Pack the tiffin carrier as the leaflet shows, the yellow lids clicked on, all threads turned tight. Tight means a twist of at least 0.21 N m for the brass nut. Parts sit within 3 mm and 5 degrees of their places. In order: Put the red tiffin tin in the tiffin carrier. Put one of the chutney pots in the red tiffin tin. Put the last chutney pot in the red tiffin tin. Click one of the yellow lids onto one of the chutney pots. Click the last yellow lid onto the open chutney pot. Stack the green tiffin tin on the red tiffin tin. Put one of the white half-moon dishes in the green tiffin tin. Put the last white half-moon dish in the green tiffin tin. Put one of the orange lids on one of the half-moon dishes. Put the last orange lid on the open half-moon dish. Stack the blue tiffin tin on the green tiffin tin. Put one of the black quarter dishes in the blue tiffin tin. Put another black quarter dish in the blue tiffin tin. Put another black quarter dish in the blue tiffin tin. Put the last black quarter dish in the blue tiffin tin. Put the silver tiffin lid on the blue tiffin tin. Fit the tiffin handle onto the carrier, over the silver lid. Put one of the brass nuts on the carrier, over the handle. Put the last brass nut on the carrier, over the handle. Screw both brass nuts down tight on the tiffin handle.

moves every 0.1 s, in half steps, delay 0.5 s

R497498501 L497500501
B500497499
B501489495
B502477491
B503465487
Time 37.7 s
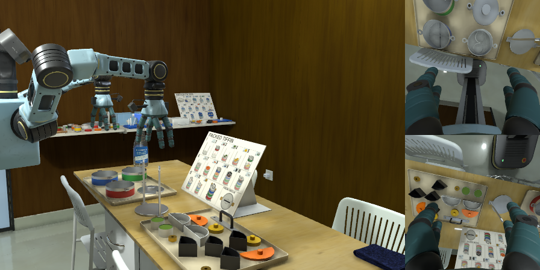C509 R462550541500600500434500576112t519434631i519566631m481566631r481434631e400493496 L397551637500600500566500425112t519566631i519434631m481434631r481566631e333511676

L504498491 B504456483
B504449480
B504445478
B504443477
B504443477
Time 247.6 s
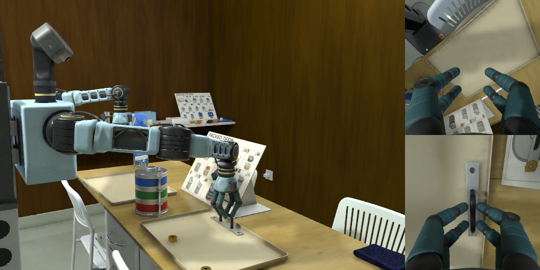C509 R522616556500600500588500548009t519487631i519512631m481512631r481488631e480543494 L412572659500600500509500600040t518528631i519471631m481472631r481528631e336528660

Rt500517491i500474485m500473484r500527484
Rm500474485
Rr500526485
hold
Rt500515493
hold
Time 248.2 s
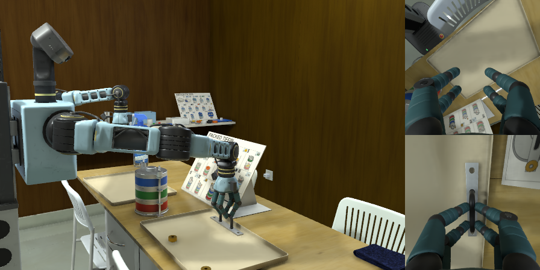C509 R522616556500600500588500548004t519490630i519510630m481510631r481489631e480543494 L412572659500600500509500600040t518528631i519471631m481472631r481528631e336528660

hold
R496478498
R496454500
R489424504
R479406510
R464396518
R450394524
R433402536
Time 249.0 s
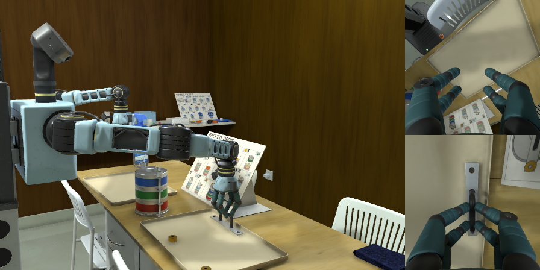C509 R522613556501600500588500548004t519490630i519510630m481510631r481490631e480542493 L412572659500600500509500600040t518528631i519471631m481472631r481528631e336528660

R418410544
R403422552
R394432556500498500500e496464530
R390440559
R387444560
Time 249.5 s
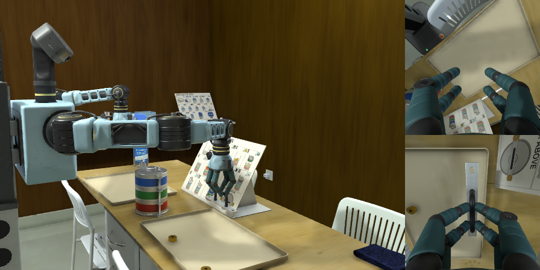C509 R513591561501600500588499548004t519490630i519510630m481510631r481490631e480534491 L412572659500600500509500600040t518528631i519471631m481472631r481528631e336528660

R389446561
R390446559500498500500
R390446559
R388444558
R388444558
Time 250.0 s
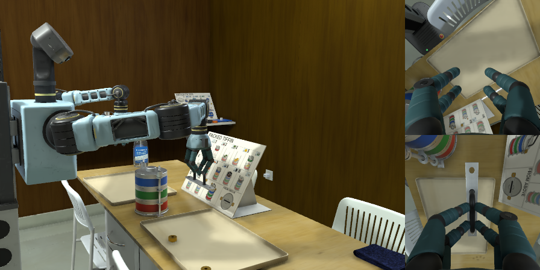C509 R492578573502600500587499549004t519490630i519510630m481510631r481490631e479527496 L412572659500600500509500600040t518528631i519471631m481472631r481528631e336528660

R388446558
R391456557502498501500
R399468555e465472570
R424498540
R453522521
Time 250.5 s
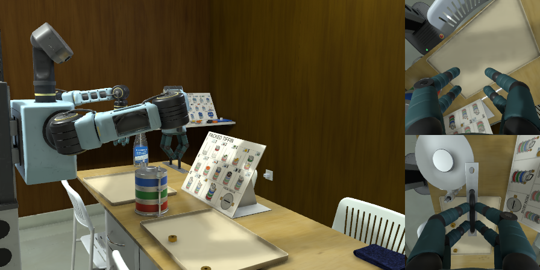C509 R471568585502600500587498549004t519490630i519510630m481510631r481490631e476521509 L412572659500600500509500600040t518528631i519471631m481472631r481528631e336528660

R479526507500500500500
R494516499
hold
R499500497
hold
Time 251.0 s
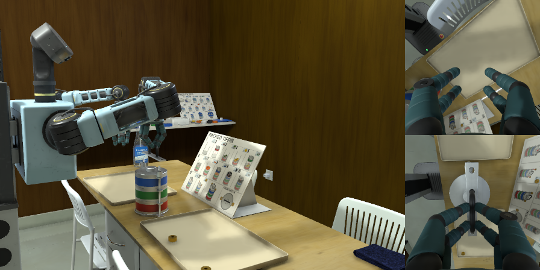C509 R453564595502600500587498550004t519490630i519510630m481510631r481490631e471517521 L411572659500600500509500600040t518528631i519471631m481472631r481528631e336528660

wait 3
R502500496
hold
hold
R500498496
hold
hold
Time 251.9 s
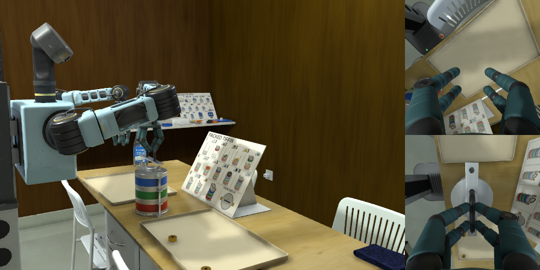C509 R452566595502600500586498550004t519490630i519510630m481510631r481490631e471517522 L411572659500600500509500600040t518528631i519471631m481472631r481528631e336528660

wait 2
R496500498
R496502498
R496506498
R499508497
R499510497
R500510496m500474484
R500510496
R500508496
R499508497
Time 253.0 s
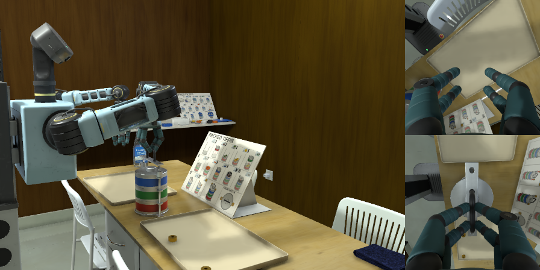C509 R452567595502600500586498550004t519490630i519510630m481510631r481490631e471518522 L411572659500600500509500600040t518528631i519471631m481472631r481528631e336528660

R499508497501500498500
R499508497
R499508497
R499508497
R499510497
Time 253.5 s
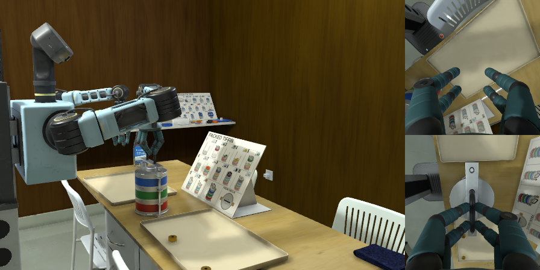C509 R452569595502600500586498550004t519490630i519510630m481510631r481490631e471519521 L411572659500600500509500600040t518528631i519471631m481472631r481528631e336528660

R499510497
hold
R497504496
hold
hold
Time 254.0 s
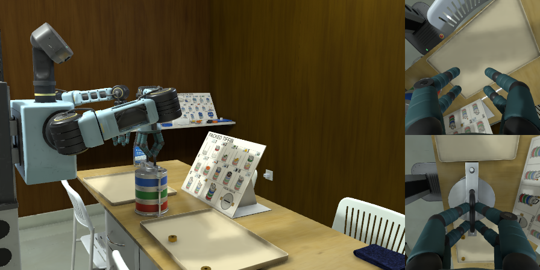C509 R452571595503600500586497550004t519490630i519510630m481510631r481490631e471520522 L411572659500600500509500600040t518528631i519471631m481472631r481528631e336528660

hold
Rt500511495i500481491m500480489r500520490
Rt500504498i500493497m500493497r500507497
Rt500499500i500501500m500501500r500499500
Rt500497500i500503500m500503500r500497500
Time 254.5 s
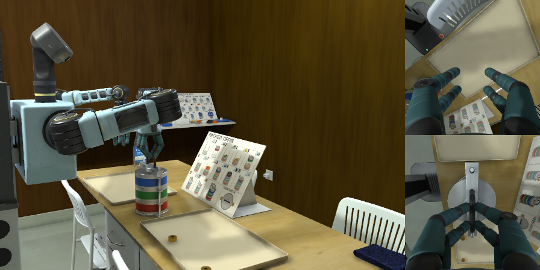C509 R452573595503600500586497550004t519490630i519510630m481510631r481490631e471520522 L411572659500600500509500600040t518528631i519471631m481472631r481528631e336528660

Rt500495500i500505500m500505500r500495500
Rt500484500i500516499m500517499r500484499
Rt500487501i500515500m500515500r500486500
Ri500510500m500510500r500490500
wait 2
R500496496
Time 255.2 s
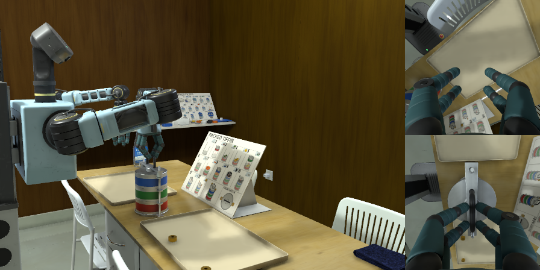C509 R452573595503600500586497550014t519485630i519514631m481514631r481485631e471520522 L411572659500600500509500600040t518528631i519471631m481472631r481528631e336528660

R501480494
R504462488500502500500
R513452462500508500500
R525458432500514500500
R535486403499520502500
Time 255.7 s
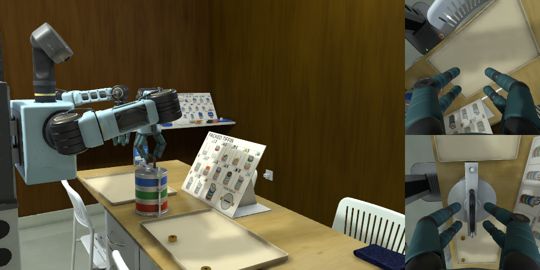C509 R452572595503600500586497550037t519473631i519527631m481527631r481473631e471520522 L411572659500600500509500600040t518528631i519471631m481472631r481528631e336528660

R542516389501524503500
R543540383501526503500
R543550383499526502500
R541554382499526502500e512528378
R544554381497526501500e502528380
